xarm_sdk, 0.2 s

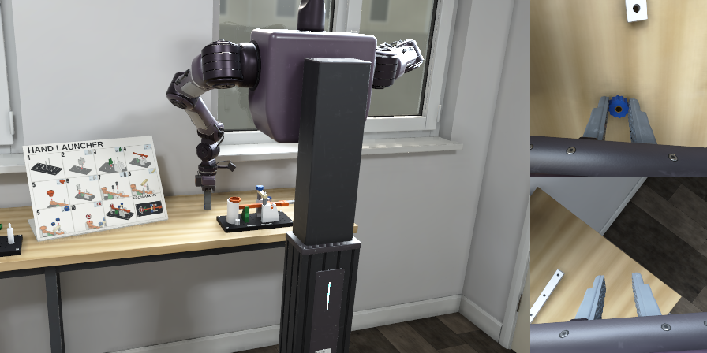R 421 -292 172, 25 -28 -93, -74 -67 0, 31. L 549 132 14, -1 0 -100, -99 17 1, 22. Base. Camera -1234 597 709, 89 -34 -30, -34 -94 5
right.set_servo_cartesian([421.3, -292.2, 172.5, 179.7, -21.8, -47.5])
right.set_gripper_position(242)
left.set_servo_cartesian([549.5, 132.0, 14.3, 179.6, -0.2, -99.9])
left.set_gripper_position(174)
base.move(0.0, 0.0, 0.0)

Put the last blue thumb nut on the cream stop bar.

right.set_servo_cartesian([421.3, -292.3, 172.5, 179.7, -21.8, -47.5])
left.set_servo_cartesian([548.5, 131.6, 31.9, 179.6, -0.2, -99.6])
left.set_gripper_position(0)
